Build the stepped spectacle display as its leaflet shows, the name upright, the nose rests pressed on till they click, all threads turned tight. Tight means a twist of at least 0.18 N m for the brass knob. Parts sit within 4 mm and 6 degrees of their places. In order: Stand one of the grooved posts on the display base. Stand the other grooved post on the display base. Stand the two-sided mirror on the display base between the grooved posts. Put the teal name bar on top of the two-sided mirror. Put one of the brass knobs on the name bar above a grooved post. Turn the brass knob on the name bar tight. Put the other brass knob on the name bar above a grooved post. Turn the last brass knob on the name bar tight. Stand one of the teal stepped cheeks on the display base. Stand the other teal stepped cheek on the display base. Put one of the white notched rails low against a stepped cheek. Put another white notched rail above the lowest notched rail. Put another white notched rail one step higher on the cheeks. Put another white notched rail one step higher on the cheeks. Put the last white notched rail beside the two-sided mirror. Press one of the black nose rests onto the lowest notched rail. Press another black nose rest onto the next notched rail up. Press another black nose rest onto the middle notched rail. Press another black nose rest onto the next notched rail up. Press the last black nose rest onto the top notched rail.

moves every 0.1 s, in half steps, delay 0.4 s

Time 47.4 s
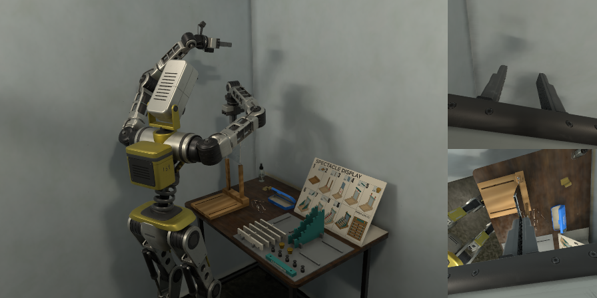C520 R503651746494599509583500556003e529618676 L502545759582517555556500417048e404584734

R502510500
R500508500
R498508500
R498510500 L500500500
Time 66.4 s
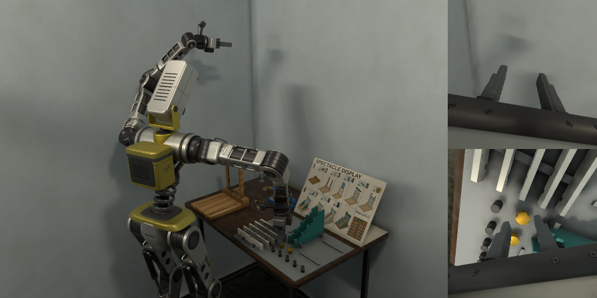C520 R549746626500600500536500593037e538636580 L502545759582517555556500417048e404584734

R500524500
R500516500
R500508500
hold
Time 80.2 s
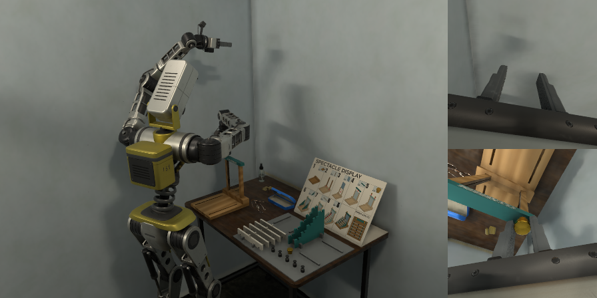C520 R493692761500600500419500558024e511639692 L502545759582517555556500417048e404584734

R500500500500608500500
R500500500500608500500e502498498
R500500500500608500500
R500500500500608500500
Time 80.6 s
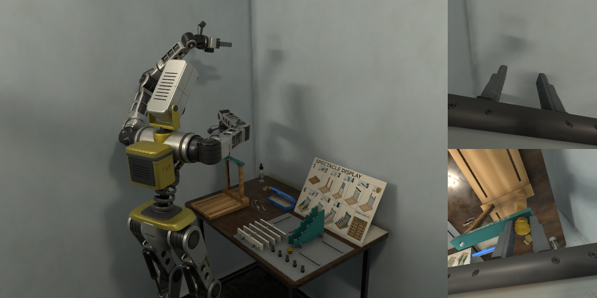C520 R493692761500600500489500599024e511639692 L502545759582517555556500417048e404584734

R500500500500608500500
R500500500500608500500e500500500
R500500500500610500500
R500500500500610500500
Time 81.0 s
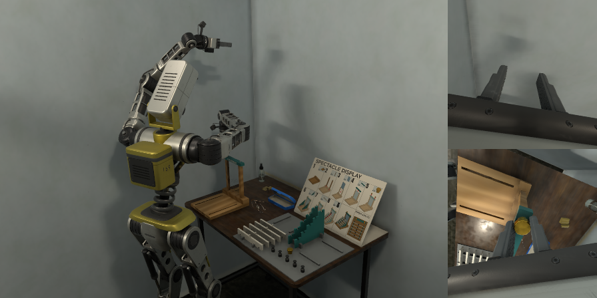C520 R493692761500600500557500582024e511639692 L502545759582517555556500417048e404584734

R500500500500608500500e502496498
R500500500500608500500
R500500500500608500500
R500500500500608500500
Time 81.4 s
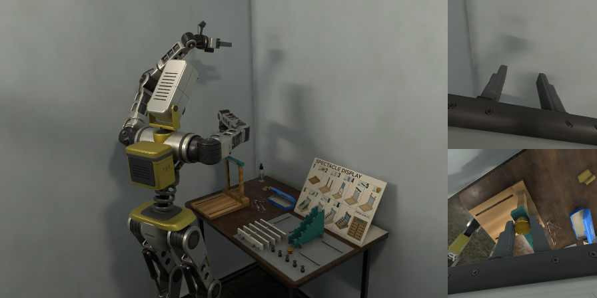C520 R493692762500600500600500502024e511640692 L502545759582517555556500417048e404584734

R500502500500608500500
R500502500500608500500
R500502500500608500500e502498498
R500502500500608500500
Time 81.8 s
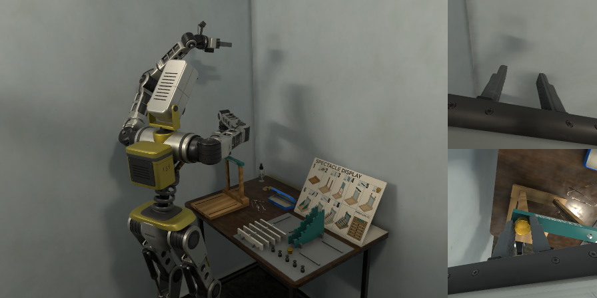C520 R493692762500600500576500435024e511640692 L502545759582517555556500417048e404584734

R500502500500610500500
R500502500500610500500
R500502500500604500500
R500502500500570500500e502496498
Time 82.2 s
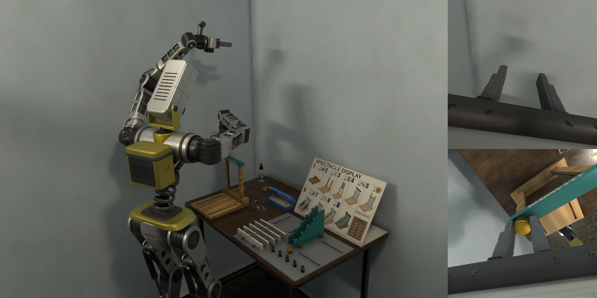C520 R493692762500600500504500400024e511640692 L502545759582517555556500417048e404584734

R500502500500528500500
hold
hold
R500502500500500500510
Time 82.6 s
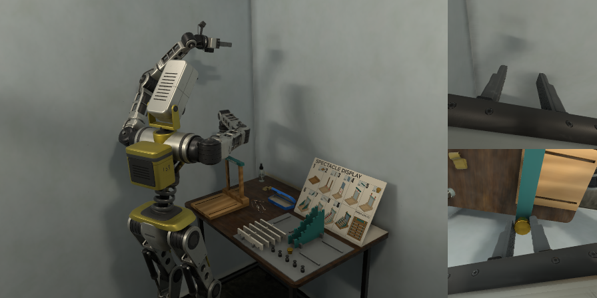C520 R493692762500600500432500426024e511641692 L502545759582517555556500417048e404584734

R500502500500500500509
hold
hold
R500498500500496500500
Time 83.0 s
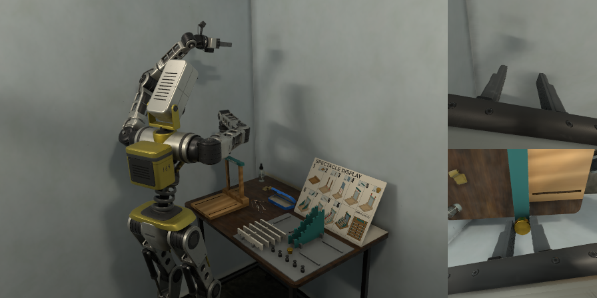C520 R493692761500600500428500431026e511641692 L502545759582517555556500417048e404584734

R500498500500462500500
R500500502500418500500
R500500500500396500500
R500500500500392500500
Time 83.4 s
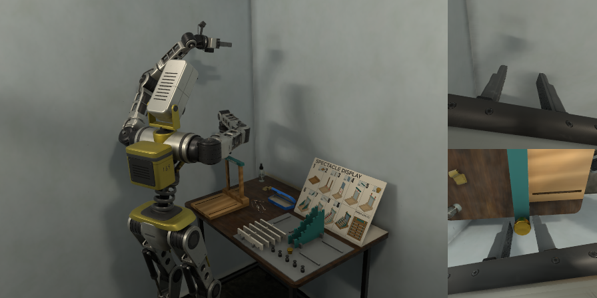C520 R493692761500600500428500431033e511641692 L502545759582517555556500417048e404584734

R500500500500392500500
R500500500500392500500e500492502
R500500500500392500500
R500500500500392500500
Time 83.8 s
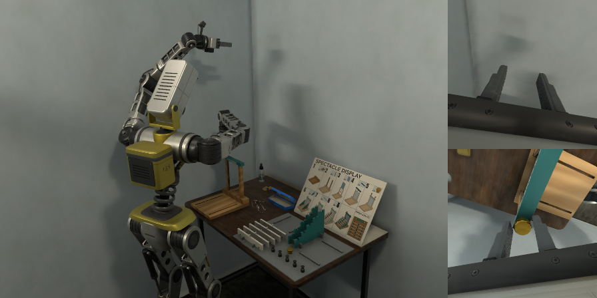C520 R493692762500600500492500400033e511641692 L502545759582517555556500417048e404584734

R500500500500392500500
R500500500500392500500
R500500500500392500500e502492498
R500500500500392498500
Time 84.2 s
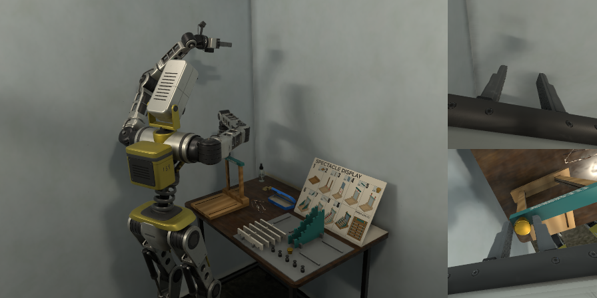C520 R493692762500600500560500420033e511640692 L502545759582517555556500417048e404584734

R502498500500392498500
R500500500500392500500
R500500500500392500500
R500500500500392500500
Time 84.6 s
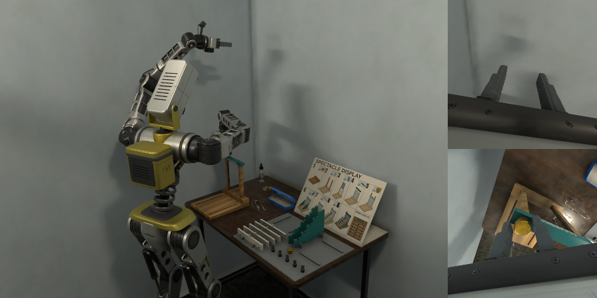C520 R493692762500600500600500490033e512639692 L502545759582517555556500417048e404584734

R500500500500392500500e500492502
R500500500500392500500
R500500500500392500500
R500500500500392500500
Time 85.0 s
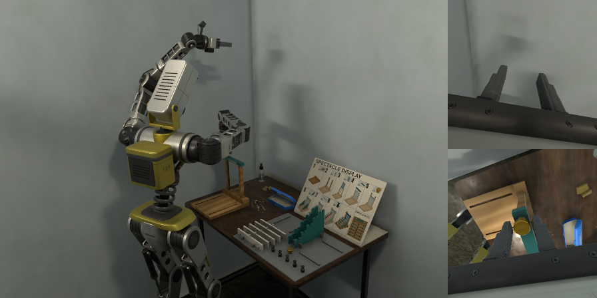C520 R493692762500600500574500567033e512640692 L503545759582517555556500417048e404584734

R500500500500392498500
R500500500500390498500e500492500
R500500500500390500500
R500500500500392500500
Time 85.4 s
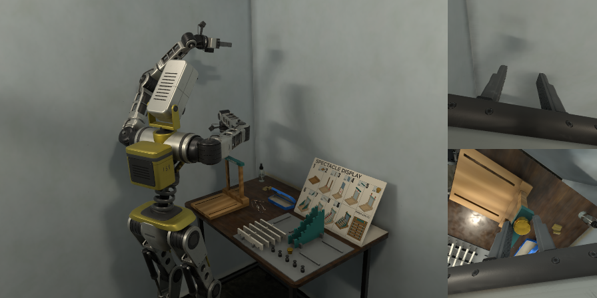C520 R493692762499600500490500600033e512639692 L502545759582517555556500417048e404584734

R500500500500392500500
R500500500500396500500
R500500500500430500500
R500500500500472500500
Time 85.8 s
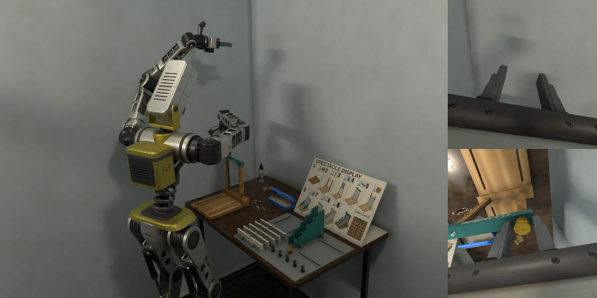C520 R493692762500600500426500568033e512639692 L502545759582517555556500417048e404584734

hold
R500500500500500500480
hold
hold
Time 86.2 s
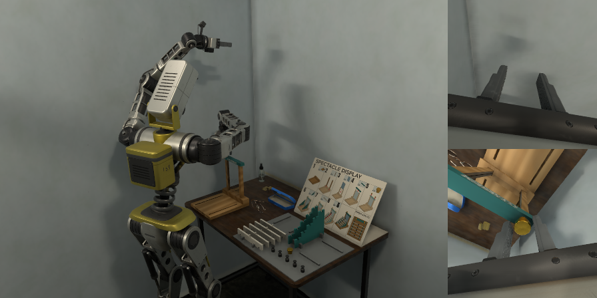C520 R493692761500600500401500512033e512639692 L502545759582517555556500417048e404584734

hold
R500500500500504500500
R500500500500538500500e500496500
R500500500500582500500
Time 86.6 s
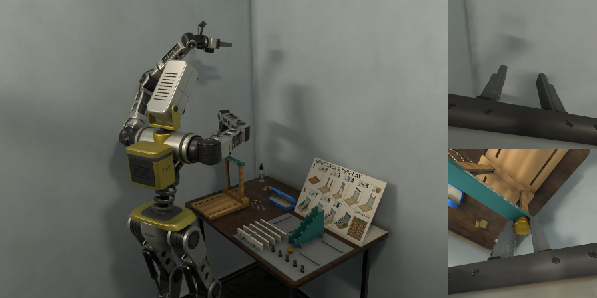C520 R493692761500600500401500511024e512639692 L502545759582517555556500417048e404584734

R500502500500602500500
R500502500500606500500e500498500
R500502500500608500500
R500502502500610500500
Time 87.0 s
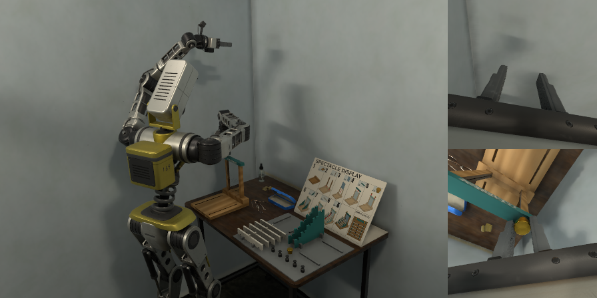C520 R493692761500600500413500550024e512639692 L502545759582517555556500417048e404583734

R500502500500608500500
R500502500502608500500e504496500
R500502500502608500500
R500502502500608500500
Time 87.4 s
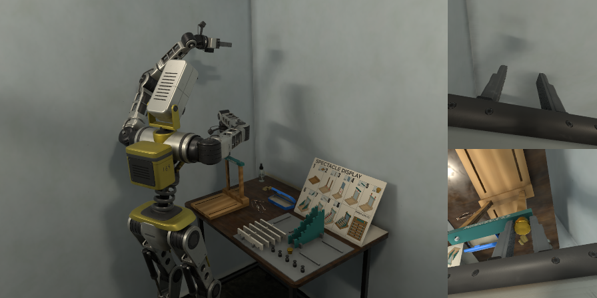C520 R493692762500600499468501595024e511639692 L502545759582517555556500417048e404584734

R500502502500608500500
R500502500502608500500
R500502500502608500500
R502502500502610500500e504500500
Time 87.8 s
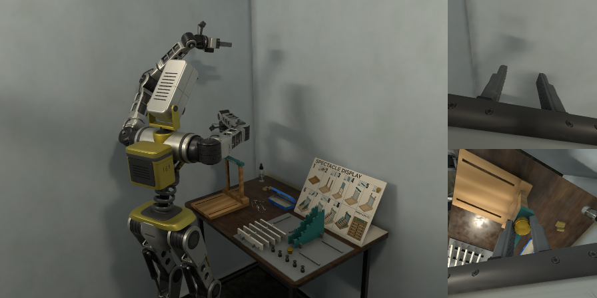C520 R493692762500600499557501582024e511639692 L502545759582517555556500417048e404584734

R502502502500610500500
R502502502500608500500
R500502500500608500500e500500502
R500502500500608500500
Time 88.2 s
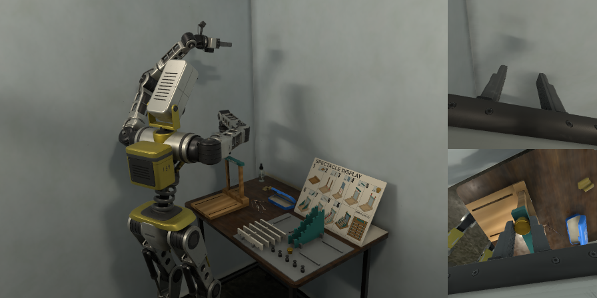C520 R493692761500600500599500513024e511640692 L502545759582517555556500417048e404584734

R500502500500608500500
R500502500500608500500
R500502500500608500500e502502498
R500502500500608500500
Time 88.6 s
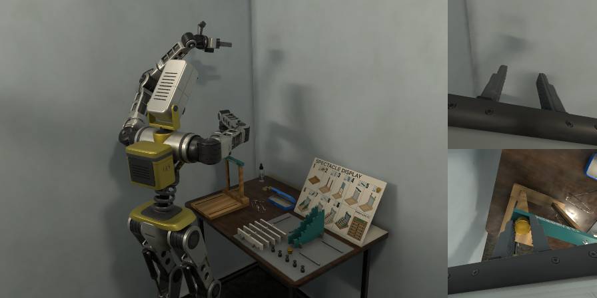C520 R493692762500600500583500444024e511640692 L502545759582517555556500417048e404584734

R500502500500608500500
R500502500500608500500e502500498
R500502500500608500500
R500502500500606500500
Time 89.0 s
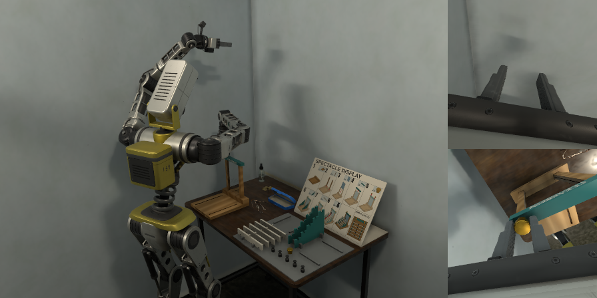C520 R493692762500600500514500401024e511641692 L502545759582517555556500417048e404584734

R500502500500572500500
R500502500500528500500
hold
hold
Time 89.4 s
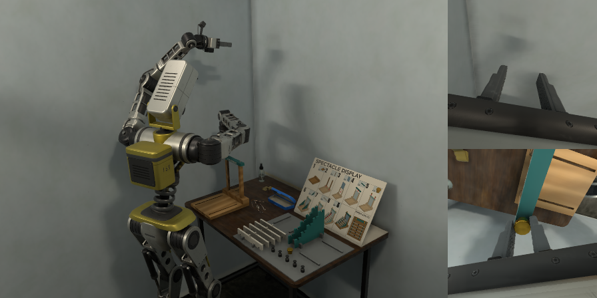C520 R493692762500600500437500422024e511641692 L502545759582517555556500417048e404584734

R500502500500498500510
R500502500500498500509
hold
hold
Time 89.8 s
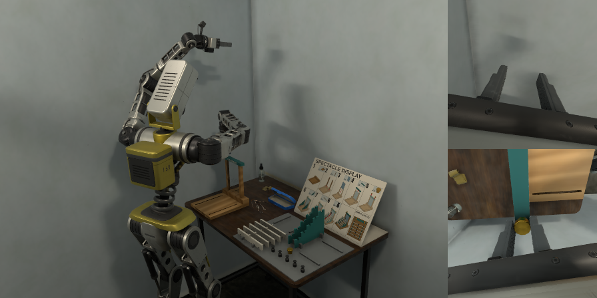C520 R493692761500600500428500431025e511642692 L502545759582517555556500417048e404584734

R500498500500482500500
R500498500500440500500
R500500502500406500500e498492502
R500500500500394500500
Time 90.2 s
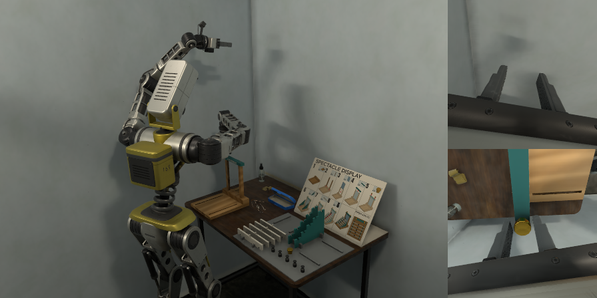C520 R493693761500600500428500430033e511642692 L502545759582517555556500417048e404584734

R500500500500392500500
R500502500500392500500
R500500500500392500500e502496498
R500500500500392500500
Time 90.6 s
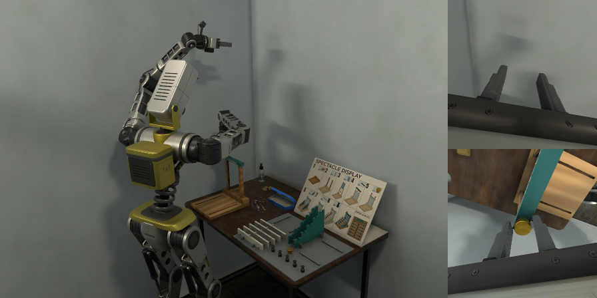C520 R493692762500600500482500402033e511641692 L502545759582517555556500417048e404584734

R500500500500392500500
R500500500500392500500
R500500500500392500500e500490502
R500500500500392498500
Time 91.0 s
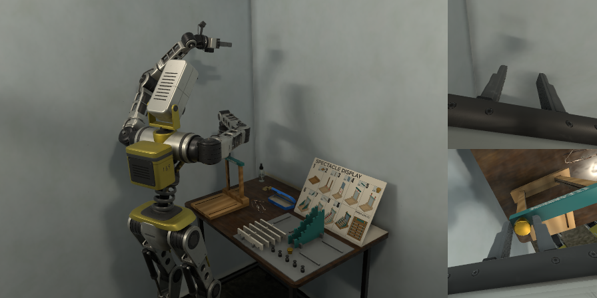C520 R493692762500600500560500420033e512640692 L502545759582517555556500417048e404583734

R500498500500392498500
R500500500500392500500
R500502500500392500500
R500500500500392500500
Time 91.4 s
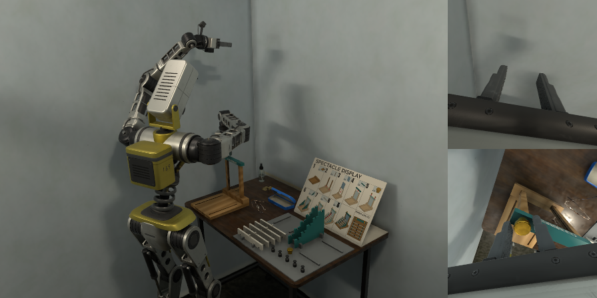C520 R493692762500600500600500490033e512639692 L502545759582517555556500417048e404584734

R500500500500392500500e500492502
R500500500500392500500
R500498500500392500500
R500500500500392500500
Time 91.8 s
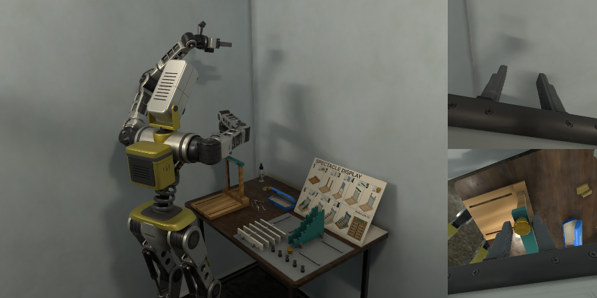C520 R493692762500600500574500567033e512640692 L502545759582517555556500417048e404584734

R500500500500392498500
R500500500500392498500
R500500500500390500500e500492502
R500500500500392500500
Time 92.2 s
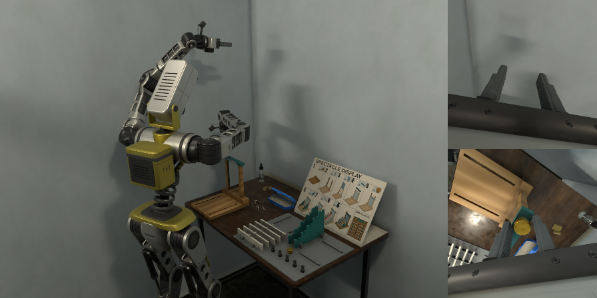C520 R493692762499600500501500600033e512639692 L502545759582517555556500417048e404584734

R500500500500392500500
R500502500500392500500
R500500500500410500500
R500500500500452500500
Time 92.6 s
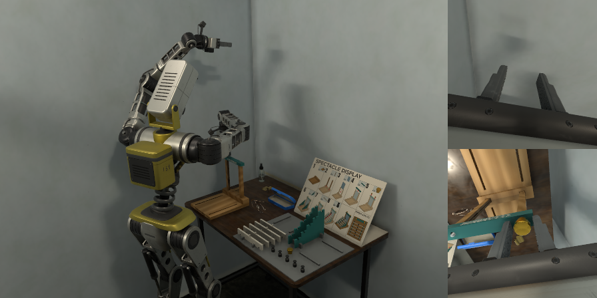C520 R493692762500600500426500568033e512639692 L502545759582517555556500417048e404584734

R500500500500486500500
hold
R500500500500500500480
hold
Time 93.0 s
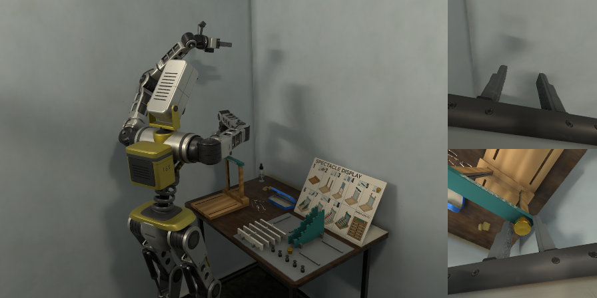C520 R493692761500600500401500512033e512639692 L502545759582517555556500417048e404584734

hold
hold
R500500500500518500500
R500500500500560500500e502494498
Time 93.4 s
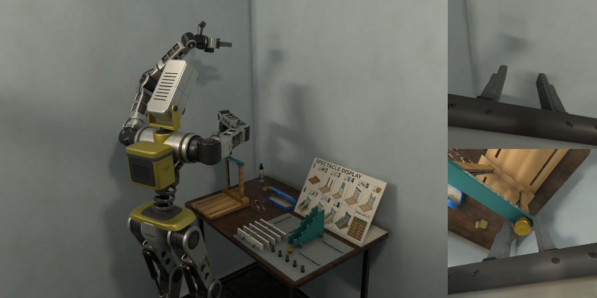C520 R493692761500600500401500511025e512639692 L502545759582517555556500417048e404584734

R500500500500594500500
R500500500500606500500
R500500500500608500500
R500500500500608500500
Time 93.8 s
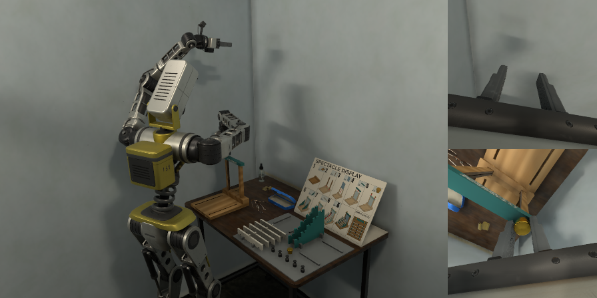C520 R493692761500600500405500531024e512639692 L502545759582517555556500417048e404584734

R500500500500608500500e500496500
R500500500500608500500
R500500500500610500500
R500500500502610500500
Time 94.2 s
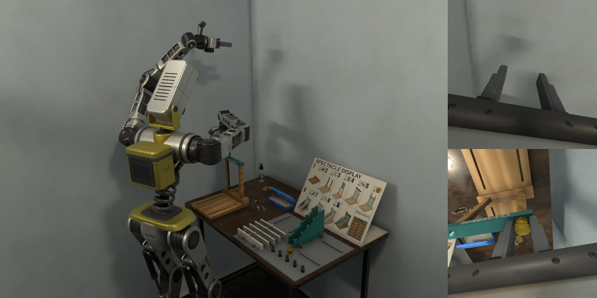C520 R493692761500600500458500591024e511640692 L502545759582517555556500417048e404584734

R500500500502608500500
R500500502500608500500e498496500
R500500502500608500500
R500500500500608500500
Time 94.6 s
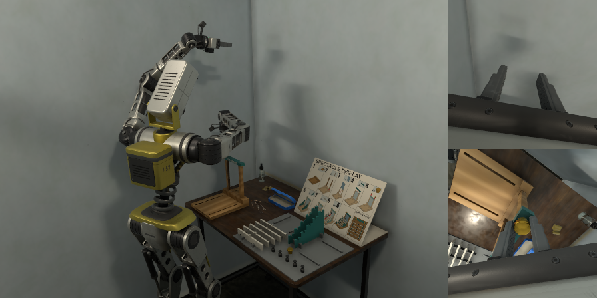C520 R493692761500600500539500592024e512640692 L502545759582517555556500417048e404584734

R500500500502608500500
R500500500502608500500e504496500
R502500500500608500500
R502500500500608500500
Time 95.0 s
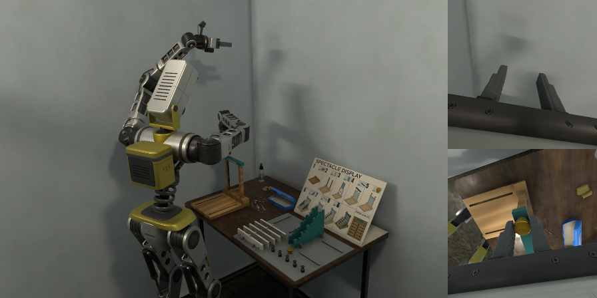C520 R493693762500600499594500533024e511640692 L502545759582517555556500417048e404584734

R500500500500608500500
R500500500500610500500
R500500500500610500500
R500500500500608500500e500500500
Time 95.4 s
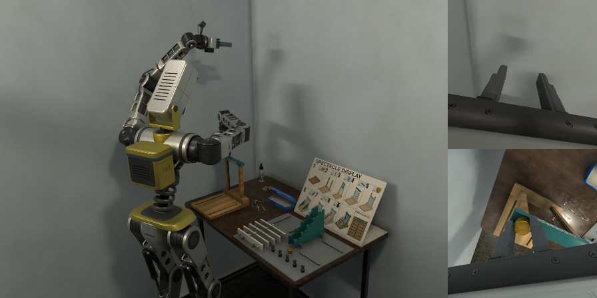C520 R493693762500600500588500453024e512640692 L502545759582517555556500417048e404584734

R500500500500608500500
R500500500500608500500
R500500500500608500500e500500500
R500500500500608500500
